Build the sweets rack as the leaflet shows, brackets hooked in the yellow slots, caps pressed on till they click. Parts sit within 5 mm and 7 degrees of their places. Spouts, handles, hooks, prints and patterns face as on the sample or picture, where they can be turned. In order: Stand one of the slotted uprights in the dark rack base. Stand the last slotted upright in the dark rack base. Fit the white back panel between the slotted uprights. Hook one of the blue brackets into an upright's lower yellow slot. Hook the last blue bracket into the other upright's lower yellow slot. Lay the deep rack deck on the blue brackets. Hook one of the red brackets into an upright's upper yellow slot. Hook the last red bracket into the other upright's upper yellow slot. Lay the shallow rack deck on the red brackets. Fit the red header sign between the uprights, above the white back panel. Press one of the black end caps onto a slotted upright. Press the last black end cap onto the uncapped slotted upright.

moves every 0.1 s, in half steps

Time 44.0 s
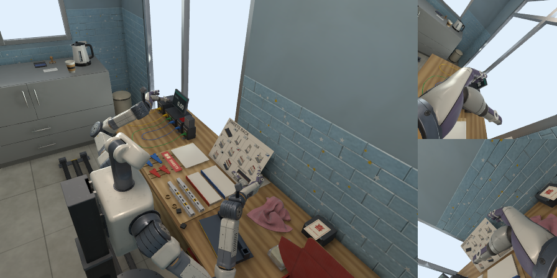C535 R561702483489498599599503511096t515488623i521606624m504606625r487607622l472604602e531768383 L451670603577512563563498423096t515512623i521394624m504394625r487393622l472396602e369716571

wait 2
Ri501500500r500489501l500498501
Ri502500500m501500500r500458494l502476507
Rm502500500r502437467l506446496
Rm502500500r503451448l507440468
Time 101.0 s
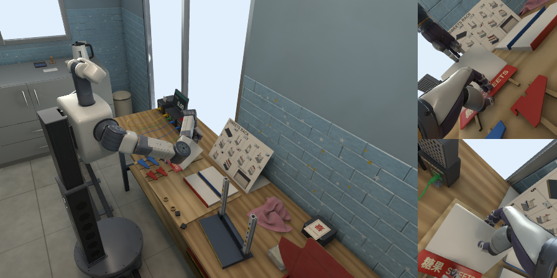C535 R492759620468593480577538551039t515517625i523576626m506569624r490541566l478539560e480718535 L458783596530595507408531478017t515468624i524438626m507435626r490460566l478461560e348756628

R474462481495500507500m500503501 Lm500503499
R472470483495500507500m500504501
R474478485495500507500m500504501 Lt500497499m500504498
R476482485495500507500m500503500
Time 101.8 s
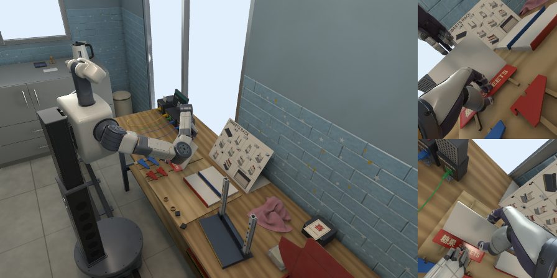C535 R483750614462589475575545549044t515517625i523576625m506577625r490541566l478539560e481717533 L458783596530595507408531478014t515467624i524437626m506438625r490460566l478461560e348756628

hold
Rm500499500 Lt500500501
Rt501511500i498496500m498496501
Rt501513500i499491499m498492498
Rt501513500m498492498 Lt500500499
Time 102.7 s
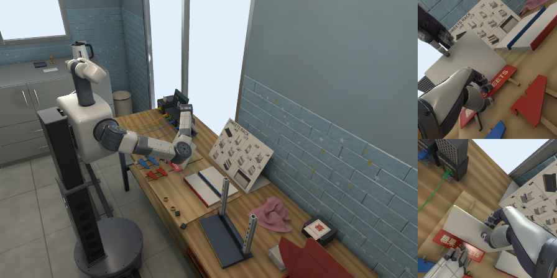C535 R483750614462589475574546549005t518542623i522562623m504562622r490541566l478539560e481717533 L458783596530595507408531478015t515468624i524437626m506439625r490460566l478461560e348756628

Ri499493498m500494498 Lm500499500
Rt501511496i499493498m501494497
Rt501515493m500493497
Rt501518491
Rt501518490m500493496 Lm500498501
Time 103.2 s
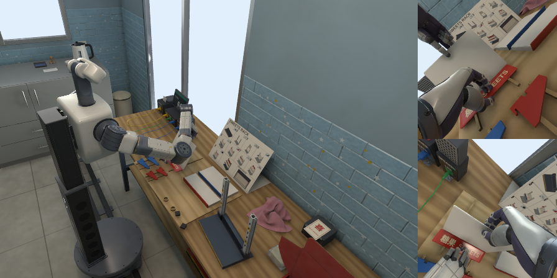C535 R483750614462589475574546549000t518546622i522560623m504560621r490541566l478539560e481717533 L458783596530595507408531478016t515469624i524437626m506438625r490460566l478461560e348756628

Rt501519490
R500496500t500519490 L498500500t500506500i500494500m500492501
R500476500503500495500 L492482502t500518500i500482499m500477500
R500450498506500491500 L482458504t500523500i500478500m499471499e496490519
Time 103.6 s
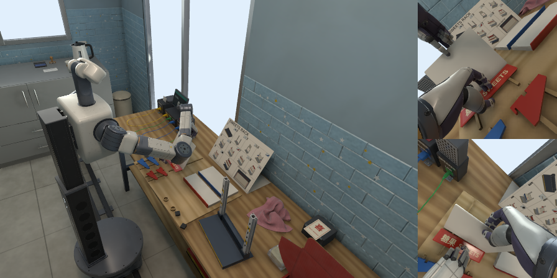C535 R483749614462589476575545549000t517547621i522561623m504560620r490541566l478539560e481716533 L457783596530595507407531478032t515476624i524430626m506428626r490460566l478461560e348756629

R507420492509500484500 L465436509m500483499
R517406484508500482500e529446484 L451430521m500496500
R539408469506498480500e538432465 L453436547498502500500
R560424455504498481500e534440450 L465444575498502498500m500502500
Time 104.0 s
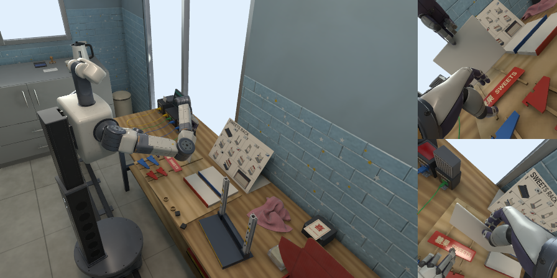C535 R487732611474595481579532552000t518547621i522561623m504560620r490541566l478539560e487707529 L449770600530595506407531478064t515493624i524414626m506412625r490460566l478461560e343752636

R574440445501498484500 L477454593498502498500
R580448442499498486500 L482462598495502497500
R579450436499498486500 L483464602
R575450431501498487500 L481464602497500495500
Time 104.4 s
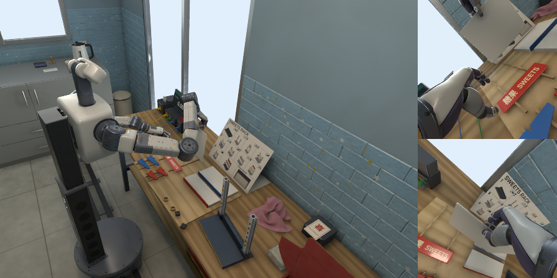C535 R503721599485597481582523553000t518547621i522561623m504560620r490541566l478539560e491699518 L445761620532595504408532479064t515493624i524414626m506413625r490460566l478461560e334743650

R571450428501500487500 L480464600498500492500e443442551
R570450426499500488500 L478468599500498490500e438440546
R567450422499500488500 L476468601501498487500e436442538
R563452421502498489500 L474470600501498487500
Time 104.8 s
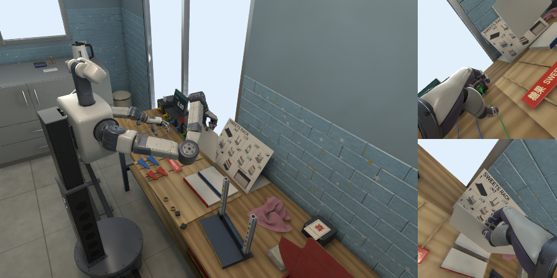C535 R517711584493598482583516553000t518547621i522561623m504560620r490541566l478539560e493694505 L441754640538592504410538478064t515493624i524414626m506413625r490460566l478461560e322731659

R560454416502498491500 L472470600501496485500
R557452412502500491500 L472472600503496483500
R552454409503500493500 L470474598505496483500
R550454408503500493500e486478425 L468474599504496481500
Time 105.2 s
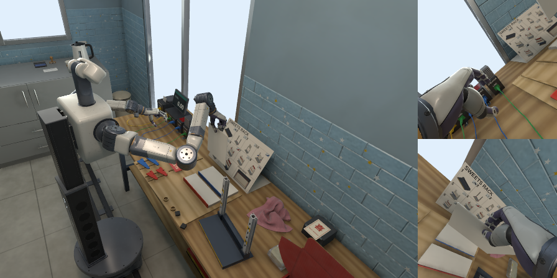C535 R529701567499599484583510554000t518547621i522561623m504560620r490541566l478539560e492690490 L436748661548587506415548477064t515493624i524414626m506413625r490460566l478461560e309721662

R548456408503500493500e485476430 L470478588504496481500
R546456407503500493500e481478430 L473482577505494483500
R541458401503502495500 L478486562505496485500
R538458400504502497500 L484488548504496489500
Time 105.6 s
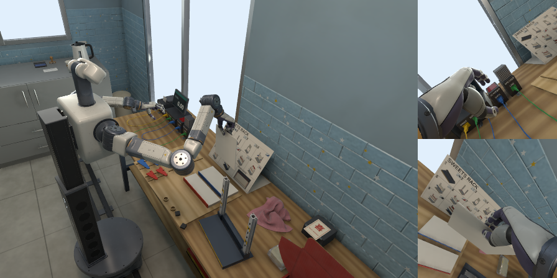C535 R538693548503599486584505554000t518547621i522562623m504560620r490541566l478539560e488686476 L431744677558581510423559476064t515493624i524414626m506413625r490460566l478461560e301715662

R535460396504502497500 L491494526
R533460397506500499500
R531460395506500499500
R527462394504502499500
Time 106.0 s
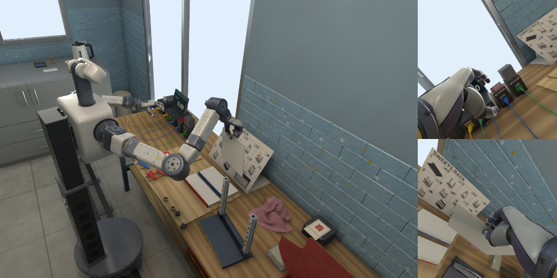C535 R545685527504599490584502554000t518547621i522562623m504560620r490541566l478539560e482683465 L430743680560579511424561475064t515493624i524414626m506413625r490460566l478461560e300714662

R523464395504502499500
R520464393506502501500
R520464392506502501500
R518464392506504501500
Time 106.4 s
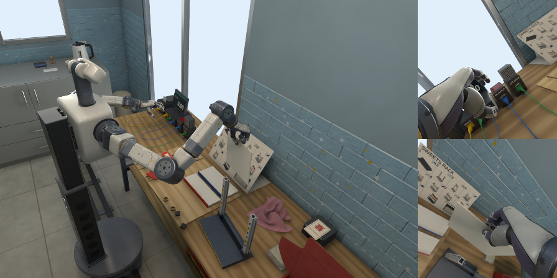C535 R550678505503600494585500553000t518547621i522562623m504560620r490541566l478539560e477680457 L430743680560579511424561475064t515493624i524414626m506413625r490460566l478461560e300714662

R514466393505504503500
R512468393505502503500
R510468392505502503500
R510468392505502503500
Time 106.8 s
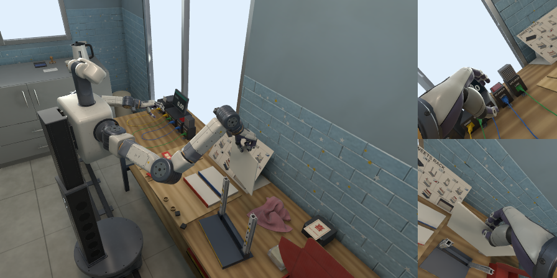C535 R552671483501600498586500551000t518547621i522562623m504560620r490541566l478539560e475678454 L430743680560579511424561475064t515493624i524414626m506413625r490460566l478461560e300714662

R508474400505504503500
R507486415505502503500
R504510444502502502500
R502530473
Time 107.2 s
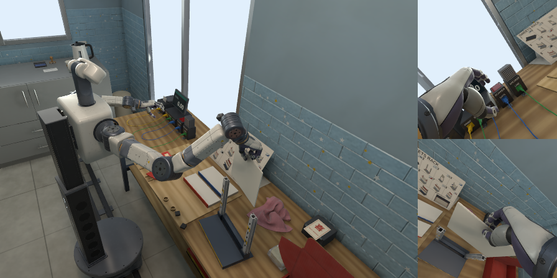C535 R553669466499600502587500550000t518547621i522562623m504560620r490541566l478539560e476676455 L430743680560579511424561475064t515493624i524414626m506413625r490460566l478461560e300714662

R500528492
hold
hold
R498498502
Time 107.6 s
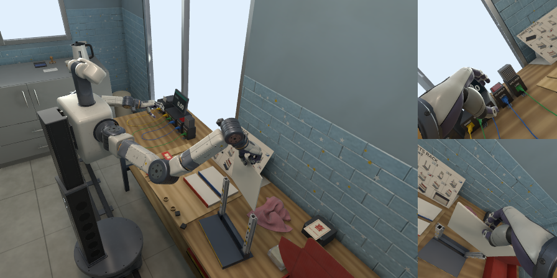C535 R553672465499600501587500550000t518547621i522562623m504560620r490541566l478539560e473677452 L430743680560579511424561475064t515493624i524414626m506413625r490460566l478461560e300714662

hold
R496504499502498500500
R491510498504492497500
R487514499505490497500
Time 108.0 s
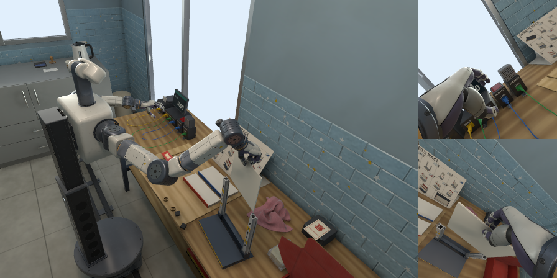C535 R553673465500600502586499551000t518547621i522562623m504560620r490541566l478539560e471677450 L430743680560579511424561475064t515493624i524414626m506413625r490460566l478461560e300714662

R485514499505490497500
R488510501505492497500
hold
hold
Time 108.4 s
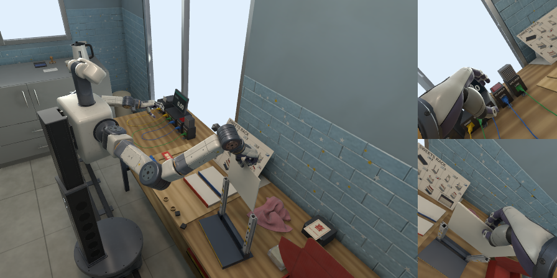C535 R551675465502600505583495556000t518547621i522562623m504560620r490541566l478539560e466676445 L430743680560579511424561475064t515493624i524414626m506413625r490460566l478461560e300714662

hold
R500500500
R500504500
R498508498
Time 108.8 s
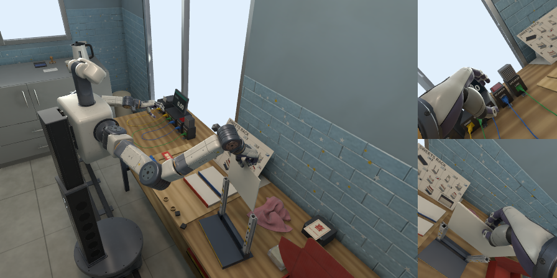C535 R551676465502600506583495556000t518547621i522562623m504560620r490541566l478539560e466676444 L430743680560579511424561475064t515493624i524414626m506413625r490460566l478461560e300714662

R498512500502500500500
R500512500
R500512500502498500500
R500510500
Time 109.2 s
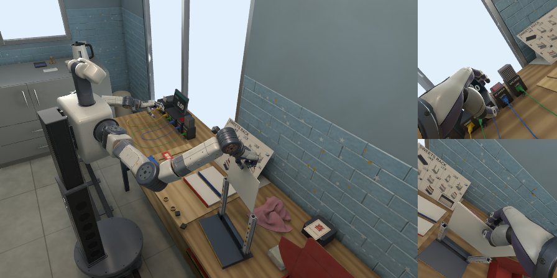C535 R551678465502600507582495556000t518547621i522562623m504560620r490541566l478539560e463675442 L430743680560579511424561475064t515493624i524414626m506413625r490460566l478461560e300714662

R498510500
R500512500
R500512500
R500512500
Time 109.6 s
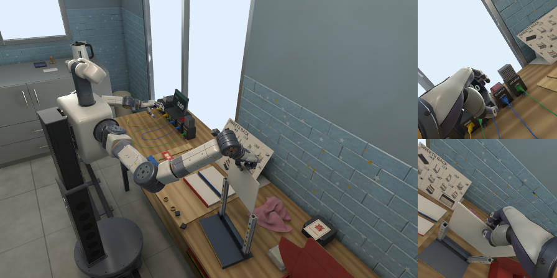C535 R551681465502600507582495557000t518547621i522562623m504559620r490541566l478539560e462675441 L430743680560579511424561475064t515493624i524414626m506413625r490460566l478461560e300714662

R498508500
hold
hold
hold
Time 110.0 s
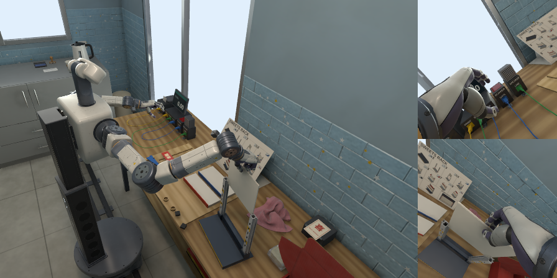C535 R550682465502600507582495557000t518547621i522562623m504559620r490541566l478539560e460674440 L430743680560579511424561475064t515493624i524414626m506413625r490460566l478461560e300714662

R500522500
R500546500
R500568498
R500574498
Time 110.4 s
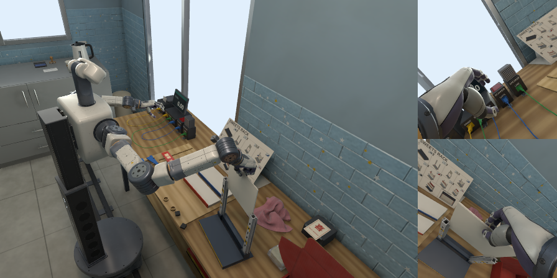C535 R551690465502600507582495557000t518548621i522562623m504559620r490541566l478539560e456673437 L430743680560579511424561475064t515493624i524414626m506413625r490460566l478461560e300714662

R500580500
R500580500500502498500
R498580500
R498580500
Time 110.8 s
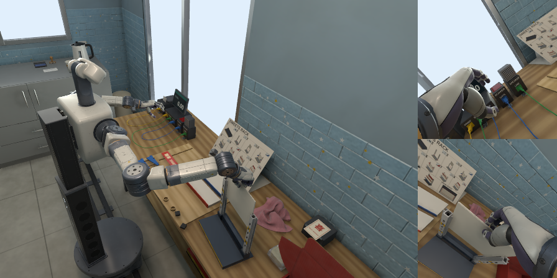C535 R551706465503600506583494556000t518548621i522562623m504559620r490541566l478539560e451672434 L430743680560579511424561475064t515493624i524414626m506413625r490460566l478461560e300714662

R498580500
R500578500
R500580500
R500578500
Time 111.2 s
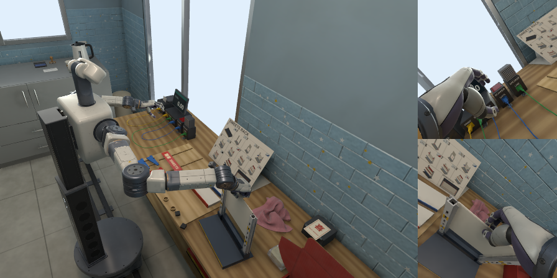C535 R551723465503600506583494556000t518548621i522562623m504559620r490541566l478539560e450672434 L430743680560579511424561475064t515493624i524414626m506413625r490460566l478461560e300714662

R498574500
R500562500
R500548500
R500532500
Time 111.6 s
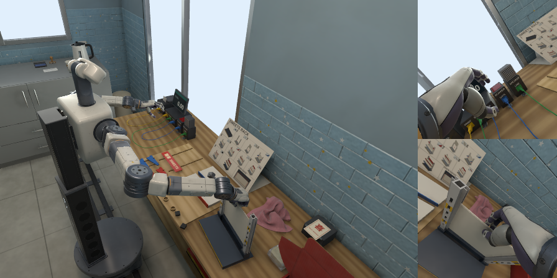C535 R551736465503600506583494556000t518548621i522562623m504559620r490541566l478539560e452674434 L430743680560579511424561475064t515493624i524414626m506413625r490460566l478461560e300714662

R498518500
hold
hold
hold
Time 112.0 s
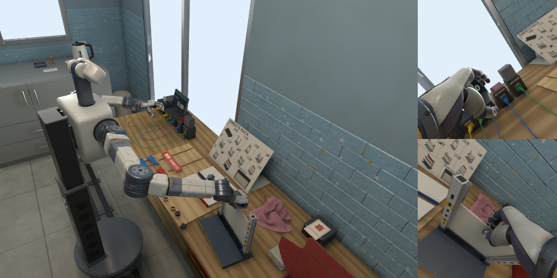C535 R550738465503600507583494556000t518548621i522562623m504559620r490541566l478539560e452674434 L430743680560579511424561475064t515493624i524414626m506413625r490460566l478461560e300714662

hold
Rt499502500i500496499m500497499
R500498500t500499500i500499500m500499500
R500478500t500498500i500502500m500502500
R500456500t500497499i500504500m500504500
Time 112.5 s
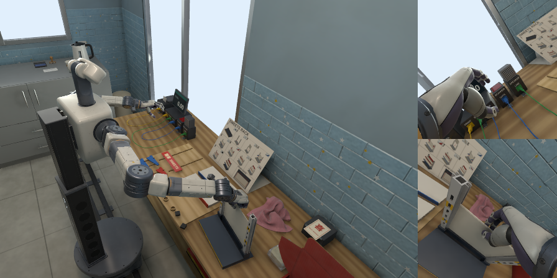C535 R550737465503600506583494556001t518545622i522563623m503560620r490541566l478539560e452674434 L430743680560579511424561475064t515493624i524414626m506413625r490460566l478461560e300714662

R500444500t499483501i500513501m500513502
R500448500t498476502i501517502m501517504
R500468500t498479502i501511502m502512504
Rt499488501i502502500m502503502
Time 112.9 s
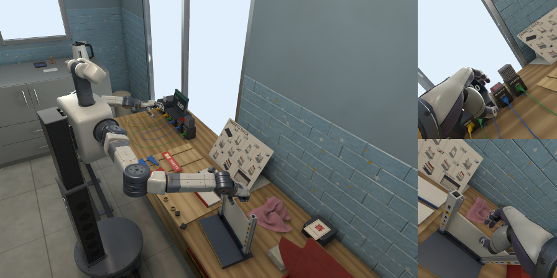C535 R550727465503600506583494556039t516524624i522579625m504577624r490541566l478539560e451673434 L429743680560579511424561475064t515493624i524414626m506413625r490460566l478461560e300714662

Rt499494501i501497500
R500500500m501499500
hold
Rt500499500i500501501
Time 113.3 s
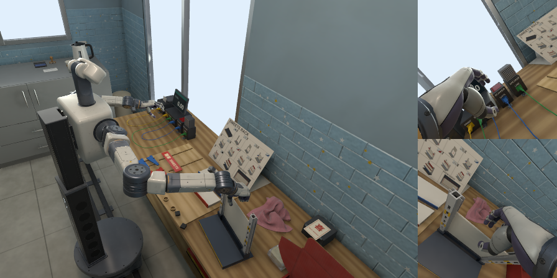C535 R550727465503600506583494556043t515517625i523576625m506576624r490541566l478539560e451673434 L430743680560579511424561475064t515493624i524414626m506413625r490460566l478461560e300714662

Rt500493501i499509502m499489495
Rt500483501i496519501m499476480
Rt500475499i494524498m500470461
Rt500478497i493519496m501483463
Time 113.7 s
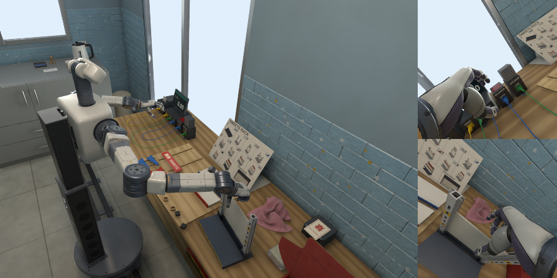C535 R550727465503600506583494556061t515496625i518599626m505546593r490541566l478539560e451673434 L430743680560579511424561475064t515493624i524414626m506413625r490460566l478461560e300714662

Rm501493476
Rm501499489
Rm500499494
hold
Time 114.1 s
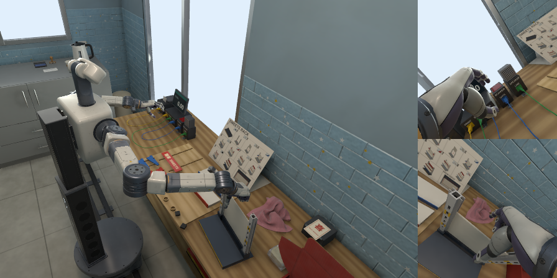C535 R550727465503600506583494556071t515488623i515606623m506543575r490541566l478539560e451673434 L430743680560579511424561475064t515493624i524414626m506413625r490460566l478461560e300714662

hold
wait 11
R492490520498492502500t500515502i500483502
R481478545497484507500t500518502i500481502
R468464570498474509500t500515501i500484501e509506504
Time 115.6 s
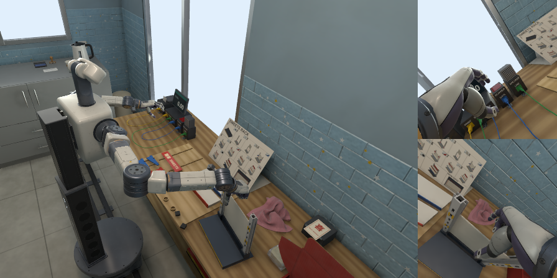C535 R549725469501600506580496560052t515500625i515591625m506543574r490541566l478539560e451672434 L430743680560579511424561475064t515493624i524414626m506413625r490460566l478461560e300714662

R462458584498468511500t500511500i500487500e516510509
R456452593498464511500t500512500i500489500e521510512
R454456593497462513500t500506500i500495500
R452460592498462511500t500503500i500497500
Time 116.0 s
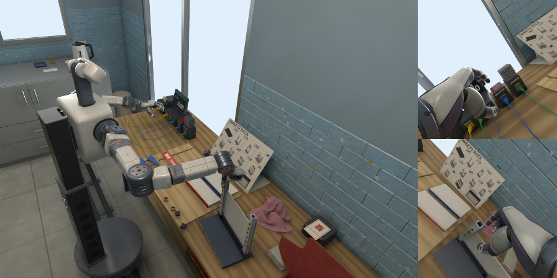C535 R540716487492600503563503577032t515513625i515578625m506543574r490541566l478539560e455674436 L430743680560579511424561475064t515493624i524414626m506413625r490460566l478461560e300714662

R452464592500460510500t500502500
R451468586502460508500
R450472584502460508500t500500499i500499500
R449478580503460505500t501506499i501493499m500500499r500500499l501500499
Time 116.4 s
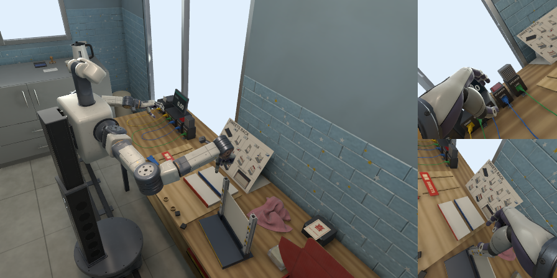C535 R530710504486599500539506592030t515515624i515577625m506543574r490541566l478539560e461676441 L430743680560579511424561475064t515493624i524414626m506413625r490460566l478461560e300714662

R449480578505460505500t500501500i500499500m500501500r500499500l501500500
R449482576505458503500t500508499i500493499m500500499r500500499l500500499
R448486572505460503500t500499500i500503500m500500501r500500501l500500501
R447490570504460501500t500499500i500503500
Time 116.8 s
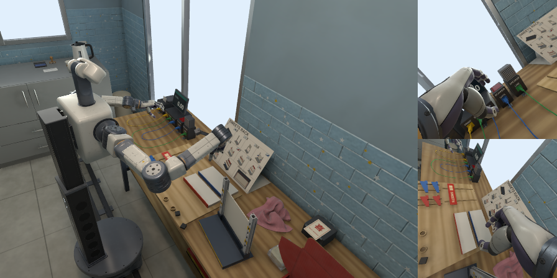C535 R520706520484599498512504599022t515520624i515572625m506543574r490540565l479539559e467678446 L430743680560579511424561475064t515493624i524414626m506413625r490460566l478461560e300714662

R447494566506460501500
R446498565508460500500
R448500562508462500500
R445502561508460498500
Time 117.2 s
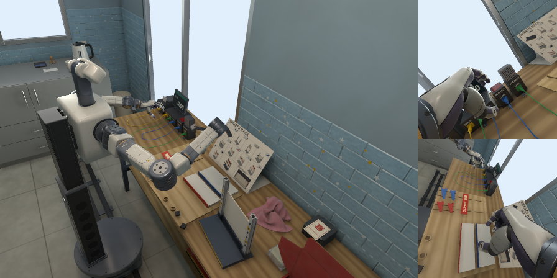C535 R509705533485599499484499599026t515518624i515576625m506543575r490540566l479539560e473680451 L430743680560579511424561475064t515493624i524414626m506413625r490460566l478461560e300714662

R447506558508460498500
R445510557508460498500
R446512554508462498500
R445514550508462498500e523506530
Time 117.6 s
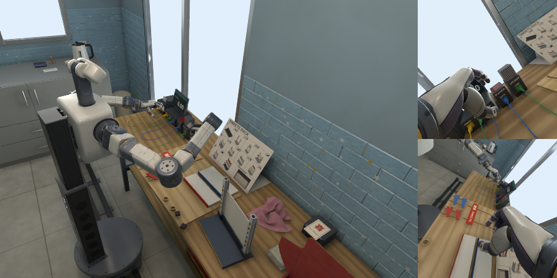C535 R498707545487599500457495590026t515518624i515576625m506543575r490540566l479539560e478683458 L430743680560579511424561475064t515493624i524414626m506413625r490460566l478461560e300714662

R447516548510460498500
R445518548509460496500
R444522546509460496500
R444524545509462496500
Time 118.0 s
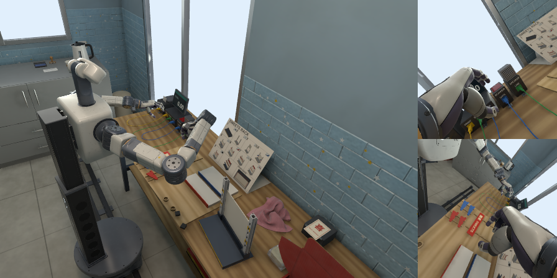C535 R487710555490599502434491574026t515518624i515576625m506543575r490540566l479539560e482685465 L430743680560579511424561475064t515493624i524414626m506413625r490460566l478461560e300714662

R444526543510462498500
R444528543512462498500
R445530540511462496500
R443532539509460496500
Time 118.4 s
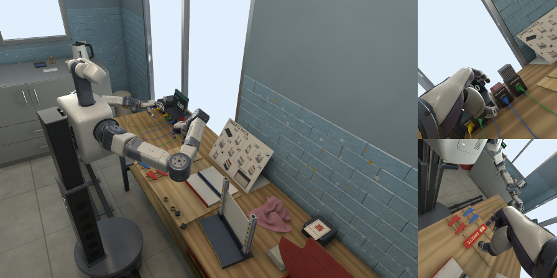C535 R476716564491599507416488553026t515518624i515576625m506543575r490540566l479539560e486689473 L430743680560579511424561475064t515493624i524414626m506413625r490460566l478461560e300714662

R444534536509460496500e517518550
R444536534510462498500e514518548
R443536532512462498500e512518547
R441540531510460498500e511526553
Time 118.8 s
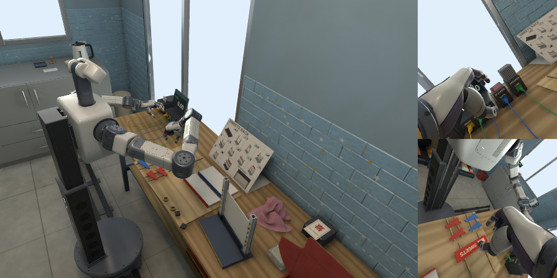C535 R464723571491599511405488527026t515518624i515576625m506543575r490540566l479539560e489693483 L430743680560579511424561475064t515493624i524414626m506413625r490460566l478461560e300714662

R443542530509462496500
R443546530509462496500
R443546530510462498500
R443548528510460498500
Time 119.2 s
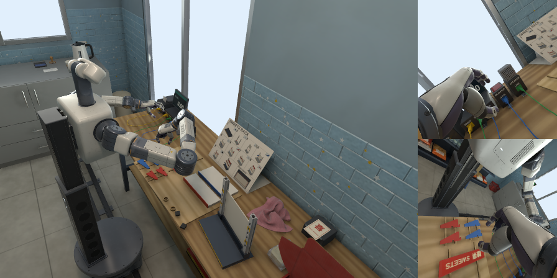C535 R453732577489598515401489500026t515518624i515576625m506543575r490540566l479539560e491699495 L430743680560579511424561475064t515493624i524414626m506413625r490460566l478461560e300714662

R442550527510460498500
R442550525510460498500
R442552525510462500500
R441554523510462500500
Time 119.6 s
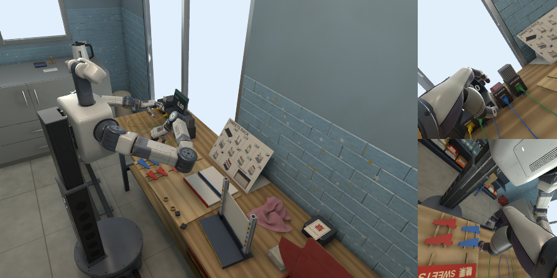C535 R441742583486597518404491472026t515518624i515576625m506543575r490540566l479539560e490707507 L430743680560579511424561475064t515493624i524414626m506413625r490460566l478461560e300714662

R443556520510460498500e486530560
R443558520508460498500e483528563
R441560523508460500500e479530564
R441560521508462500500
